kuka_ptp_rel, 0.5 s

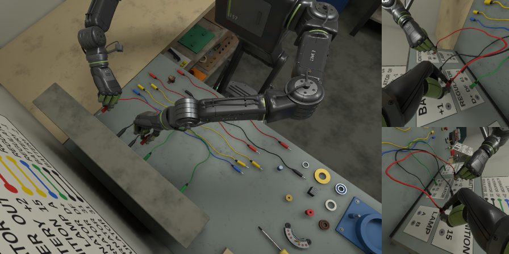R joints 96 44 -94 77 113 -42 -79, 656 -186 211, 63 -2 -77, 2 100 -1, 1, tips 15 36 124, 16 57 127, 6 45 63, -10 43 56, -22 42 51. L joints 99 22 -99 71 103 -37 -57, 659 5 211, 61 0 -80, 1 100 0, 0, tips 15 -37 125, 16 -58 126, 7 -45 63, -10 -43 56, -22 -42 51. Torso joints 457. Base. Camera 732 302 922, -26 -27 -93, -64 77 -5

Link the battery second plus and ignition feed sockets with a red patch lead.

R: PTP_REL {A1 -0.64, A2 -0.92, A3 0.42, A4 -1.68, A5 0.43, A6 -0.20, A7 -1.06}
R: GRIP(0.0)
R: SET_thumb({thumb_x -0.1, thumb_y -6.2, thumb_z 2.9})
R: SET_index({index_x -0.7, index_y 7.2, index_z 3.8})
R: SET_middle({middle_x 0.0, middle_y -1.1, middle_z 1.4})
R: SET_ring({ring_x 0.1, ring_y -1.1, ring_z 2.4})
R: SET_little({little_x -0.5, little_y -1.3, little_z 2.3})
L: PTP_REL {A1 -0.86, A2 -0.58, A3 0.61, A4 -1.76, A5 0.62, A6 -0.31, A7 -1.70}
L: GRIP(0.4)
L: SET_thumb({thumb_x -2.4, thumb_y 8.4, thumb_z 2.9})
L: SET_index({index_x -1.2, index_y -7.2, index_z 2.4})
L: SET_middle({middle_x -0.9, middle_y 1.3, middle_z 2.3})
L: SET_ring({ring_x 0.3, ring_y 1.3, ring_z 1.3})
